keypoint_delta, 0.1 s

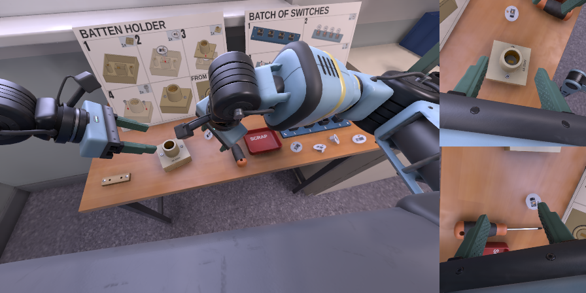R -15 335 245, -17 95 27, -67 -31 68, 67. L -183 301 219, 59 74 32, 49 0 -87, 66. Camera 427, 0 84 54, 100 0 0

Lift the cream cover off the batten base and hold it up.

R487501480465502502512481537 L500500500
